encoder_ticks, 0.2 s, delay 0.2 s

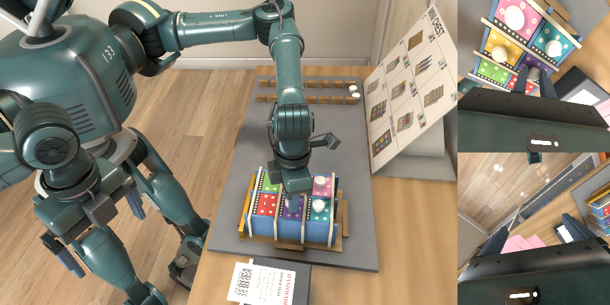R joints 111 52 -89 118 -70 99 -112, 373 -195 257, 0 0 -100, 0 100 0, 110. L joints 96 29 -103 87 -84 80 101, 509 121 103, 0 -1 -100, 70 -71 1, 23. Torso joints 360. Base. Camera 749 -303 706, -50 54 -68, 79 60 -11
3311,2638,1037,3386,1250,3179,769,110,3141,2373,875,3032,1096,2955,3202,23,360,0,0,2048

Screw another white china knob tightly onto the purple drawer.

3309,2639,1035,3388,1248,3176,769,110,3127,2373,889,3030,1083,2964,2577,14,362,0,0,2048
